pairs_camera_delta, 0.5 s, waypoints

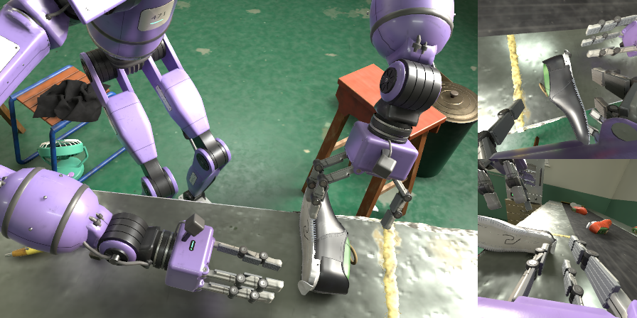R 48 198 699, 96 27 6, -17 75 -63, 36. L 192 103 732, -27 86 43, -96 -25 -9, 128. Camera 730, 0 -66 -75

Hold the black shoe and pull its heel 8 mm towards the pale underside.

R: position x=+16 y=+8 z=+4 rotation rx=+0.9 ry=-2.2 rz=-2.7 | L: position x=-17 y=+48 z=+28 rotation rx=+0.1 ry=-0.4 rz=-1.0
